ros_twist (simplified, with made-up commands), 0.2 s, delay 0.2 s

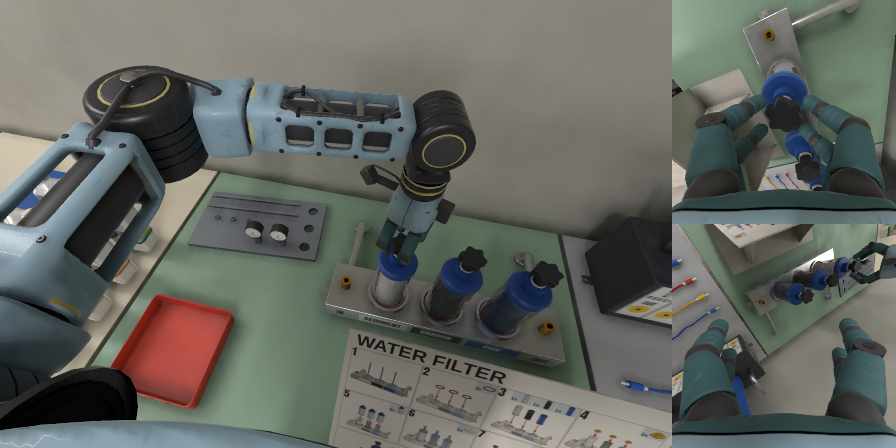R 375 -437 1254, 12 47 -88, 34 81 48, 112, tips 19 -66 131, 19 66 131, -19 66 131, -19 -66 131. L 435 -23 1064, 0 0 -100, 94 -35 0, 37, tips 19 27 131, 19 -26 131, -19 -27 131, -19 26 131. Base. Head 14 53. Camera 125 15 1501, 58 15 -80, 25 -97 0

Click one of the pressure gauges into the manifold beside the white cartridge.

right_twist: {linear: {x: 0.000, y: 0.000, z: 0.000}, angular: {x: 0.00, y: 0.00, z: 0.00}}
right_gripper: {position: 0.112}
right_thumb: {thumb_x: 0.000, thumb_y: 0.000, thumb_z: 0.000}
right_index: {index_x: 0.000, index_y: 0.000, index_z: 0.000}
right_middle: {middle_x: 0.000, middle_y: 0.000, middle_z: 0.000}
right_ring: {ring_x: 0.000, ring_y: 0.000, ring_z: 0.000}
left_twist: {linear: {x: 0.001, y: 0.016, z: 0.084}, angular: {x: 0.00, y: 0.00, z: 0.00}}
left_gripper: {position: 0.036}
left_thumb: {thumb_x: 0.000, thumb_y: 0.000, thumb_z: 0.000}
left_index: {index_x: 0.000, index_y: 0.000, index_z: 0.000}
left_middle: {middle_x: 0.000, middle_y: 0.000, middle_z: 0.000}
left_ring: {ring_x: 0.000, ring_y: 0.000, ring_z: 0.000}
cmd_vel: {linear: {x: 0.000, y: 0.000}, angular: {z: 0.00}}
head: {pan: 0.00, tilt: 0.00}
